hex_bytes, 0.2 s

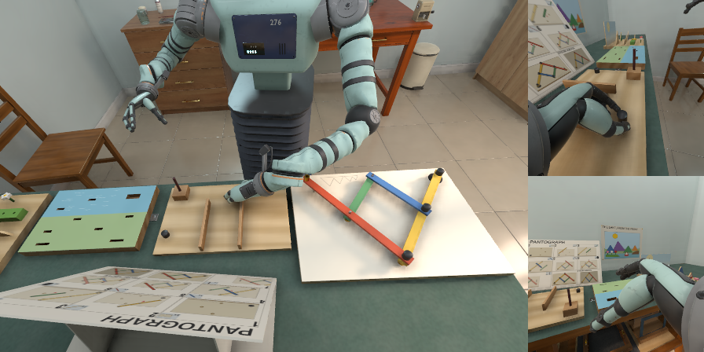R -377 422 597, 45 57 -69, -61 -37 -70, 81, tips 13 -10 103, 18 89 104, 3 90 105. L -123 553 423, -38 76 53, 82 0 58, 12, tips 13 -22 105, 13 -57 105, 6 -36 63. Base. Camera 1380, -5 75 66, 100 7 0

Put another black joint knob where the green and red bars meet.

800800800800800800000800800800800800800800800800800800800800800800EE28017EB801801812801800800800800800800
